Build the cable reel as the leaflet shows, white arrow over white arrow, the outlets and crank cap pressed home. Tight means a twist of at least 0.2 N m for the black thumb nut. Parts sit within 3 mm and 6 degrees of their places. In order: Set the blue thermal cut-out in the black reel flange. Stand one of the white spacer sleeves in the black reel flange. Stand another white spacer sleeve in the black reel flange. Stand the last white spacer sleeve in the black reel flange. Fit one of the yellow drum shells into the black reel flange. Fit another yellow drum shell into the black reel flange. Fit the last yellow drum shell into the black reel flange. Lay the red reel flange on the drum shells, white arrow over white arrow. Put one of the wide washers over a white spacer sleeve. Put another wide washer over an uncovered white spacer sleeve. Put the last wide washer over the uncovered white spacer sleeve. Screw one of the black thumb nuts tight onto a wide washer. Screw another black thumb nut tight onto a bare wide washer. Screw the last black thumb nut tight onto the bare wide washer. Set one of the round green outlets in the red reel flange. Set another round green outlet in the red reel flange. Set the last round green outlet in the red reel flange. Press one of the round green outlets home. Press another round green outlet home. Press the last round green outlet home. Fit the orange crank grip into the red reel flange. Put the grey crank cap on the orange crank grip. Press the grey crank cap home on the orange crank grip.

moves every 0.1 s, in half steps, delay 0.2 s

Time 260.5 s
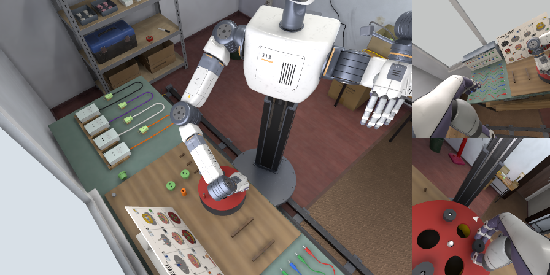C554 R515768374499600500572501570021t515527625i524563626m506563626r490540566l478540559e467705426 L608652380500600500545500589096t515512623i521394624m504394625r487393622l472396602e686651387

R501500503498616499500t505528489r500500497l501500497
R501498503498614499500i498485495m499486494r500500497
R502498504499614497500t505527490l500500498e481530592
R503498502499610497500t506527490r500500497l500500498e521560594
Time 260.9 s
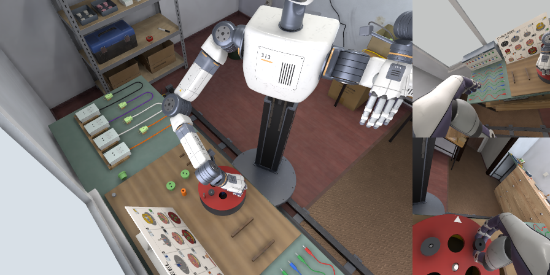C554 R514768374499600500600501497017t514531624i524563625m506563625r490540563l479540557e456711444 L608652380500600500545500589096t515512623i521394624m504394625r487393622l472396602e686651387

R502498501498610499500e550576589
R502498501499610502500t506527489i497486495r500501497l500501498
R503498502499610502500
R503498499499612502500i497485495r500501498l500501498
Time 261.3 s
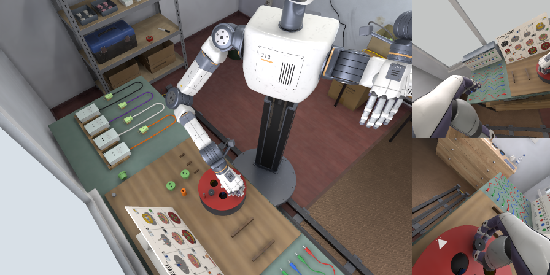C554 R514768374500600501567500425017t514531624i525563625m505562625r490540559l479540554e459722463 L608652380500600500545500589096t515512623i521394624m504394625r487393622l472396602e686651387

R503498499499614502500
R503498499499616502500t505525491i497486495m500488495r500501499
R501498498499616502500t502512497i499494498m500495498e630538483
R501498498499614502500t499500500i501500500m500501500r500500501l500500501
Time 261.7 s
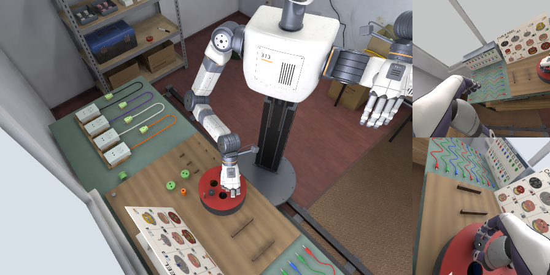C554 R514768374501600501492501400017t515531624i524563625m505562625r490541557l478541552e479735471 L608652380500600500545500589096t515512623i521394624m504394625r487393622l472396602e686651386

R501496498501584503500t499498500i501502500m500503500
R502498501501540503500t500497499i500505500m500505500
R500498500500480500500t501495500i499506500m500506500r500500502l501499502e473498504
R500500500500424500500t501495500i499504500r500500504l501499504
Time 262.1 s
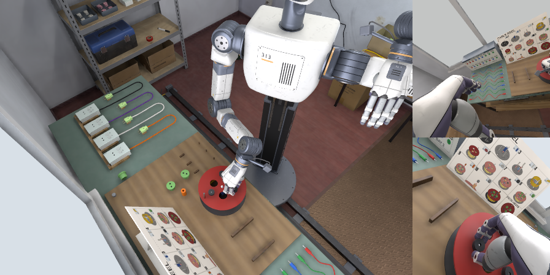C554 R514768374501600500426500433022t514528625i525565625m505564625r490542557l478541553e503741467 L608652380500600500545500589096t515512623i521394624m504394625r487393622l472396602e686651386

R497500501500394500500t500498500m501502500r500499503l500500503
R499500502500386500500l500500503e367462519
R500500500500384500500r500500502
R503500499500384500500r500500502l500500502
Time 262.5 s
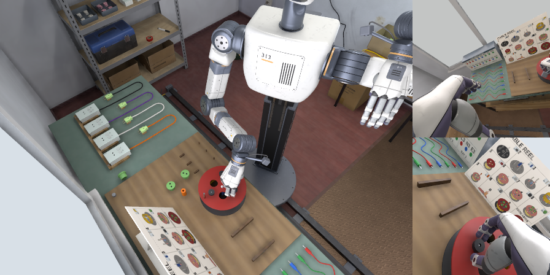C554 R514768374500600500458500409032t515523624i524570625m506570625r490541561l479540556e490739470 L608652380500600500545500589096t515512623i521394624m504394625r487393622l472396602e686651387

R502498501501384498500
R500498500499388497500r500500502l500500501
R498498499499390497500
R498500499501390498500r500500502l501499501e467448429
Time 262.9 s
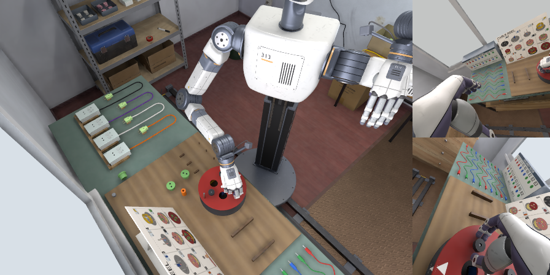C554 R515768374499600501540501408031t515523624i523570625m506569625r490541563l478540558e464727467 L608652380500600500545500589096t515512623i521394624m504394625r487393622l472396602e686651387

R498498499501390498500
R503498499501388498500
R501498498501386498500
R503498499501384498500
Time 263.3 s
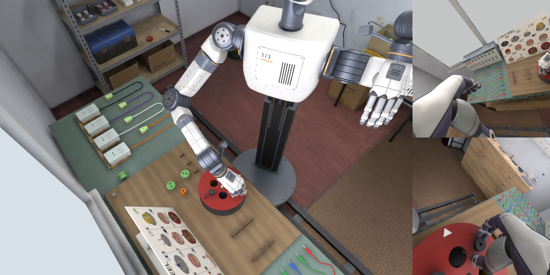C554 R514768374499600500593501464031t515523624i523570625m506569625r490541565l479539559e456715453 L608652380500600500545500589096t515512623i521394624m504394625r487393622l472396602e686651387

R503498499501384498500t500504500i500495500m500495500
R503498499501384498500
R501498498503410499500t500504500i500495500m500495500
R500498500502452501500t500504500i500495500m500495500
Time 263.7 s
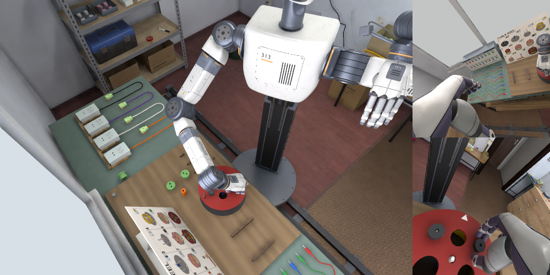C554 R514768374499600499590501545029t515524624i524569625m506568625r490541566l479539560e463709433 L608652380500600500545500589096t515512623i521394624m504394625r487393622l472396602e686651387

R499500502500484500500t500499500i500495500m500495500
R499500502500496500500t500501500i500499500m500499500
Rt500512497i499496498m500496498r500500499l500500499
Rt502523493i499491497m499492496r500500497l500500497
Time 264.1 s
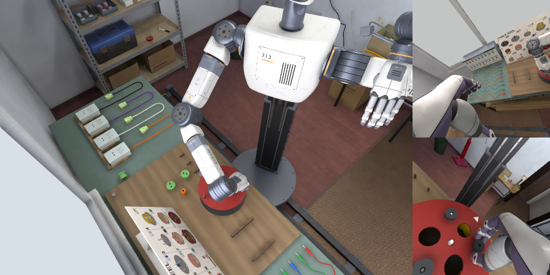C554 R515768374500600500563500577021t516527625i524563626m506563626r490541566l479539560e469706424 L608652380500600500545500589096t515512623i521394624m504394625r487393622l472396602e686651387

Rt503529489i498487495m499488494
R500500500500524500500t503527490r500500497l501500497
R499500502500568500500t503527490i498486495m500487494r499500497
R499500502500602500500l501501498e447526575
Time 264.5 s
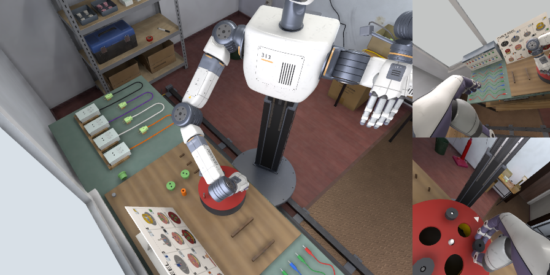C554 R514768374500600500563500578018t515529624i524563625m506562625r491541563l479539557e470706424 L608652380500600500545500589096t515512623i521394624m504394625r487393622l472396602e686651387

R499500502500614500500r500500497l500500498
R499500502500614500500
R499500502498614499500t505527490r500501497l500500498
R499500502498614499500
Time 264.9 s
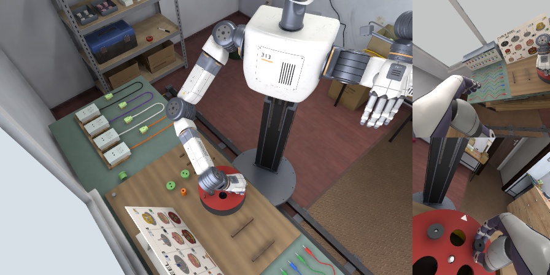C554 R514768374499600501597500525018t514529624i524562625m507562625r490540560l479540554e461711438 L608652380500600500545500589096t515512623i521394624m504394625r487393622l472396602e686651387

R502500501498610499500e499540590
R502500501500610500500r500501499l500501499e527556584
R502500501500610500500
R502500501499612502500
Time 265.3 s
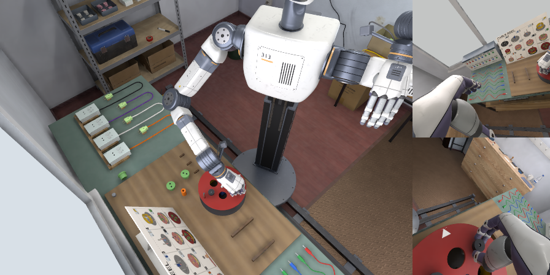C554 R514768374500600501585500447018t514529624i524562625m507562625r490541557l479540552e456717457 L608652380500600500545500589096t515512623i521394624m504394625r487393622l472396602e686651387

R502500501499612502500t505527490r499501499l500501499e596570547
R501500498499616502500
R501498498499616502500
R500498500501616503500t503517495i498492498m499492497e623542486
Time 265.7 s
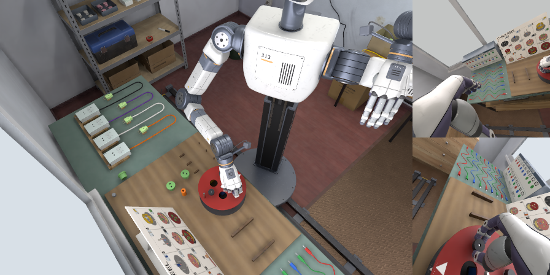C554 R514768374501600501521501402018t515529624i524562625m507562625r490542556l478541551e469730470 L608652380500600500545500589096t515512623i521394624m504394625r487393622l472396602e686651386

R501500498501616503500t500503500i500499500m500499500
R503498499501598503500t499498500i500501500m500502500
R502498501501556503500t500497500i500504500m500504500
Rt501496500i500506500m500506500r500499502l500499501
